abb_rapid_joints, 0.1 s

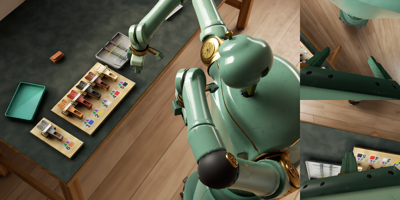R joints 46 103 -47 133 111 -85 85, 341 -427 82, 5 -3 -100, 42 91 -1, 0. L joints 148 10 -91 116 162 -93 128, 285 -19 292, 0 0 -100, 0 100 0, 110. Torso joints 240. Camera 591 665 1472, -15 -55 -82, -97 26 1
T_ROB_R: MoveAbsJ [46.2,103.2,-47.1,132.7,111.2,-85.5,84.5], vmax, fine, tool0;
T_ROB_R: g_MoveTo 0.0;
T_ROB_L: MoveAbsJ [147.7,9.8,-91.4,115.6,161.9,-93.2,128.2], vmax, fine, tool0;
T_ROB_L: g_MoveTo 110.0;
Set_torso [240.4];

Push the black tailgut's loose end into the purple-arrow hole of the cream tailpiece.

T_ROB_R: MoveAbsJ [43.7,98.9,-42.4,137.0,110.6,-91.0,103.4], vmax, fine, tool0;
